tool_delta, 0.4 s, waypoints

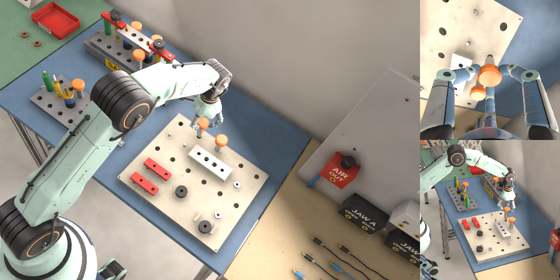R 143 1051 675, 0 100 0, 67 0 74, 37, tips 0 -27 146, 22 13 146, -23 14 146. Base. Camera 1149, 14 86 50, 99 -16 0

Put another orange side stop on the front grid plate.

R630424472500499532485t500519492i476484486m525486486 B500500500
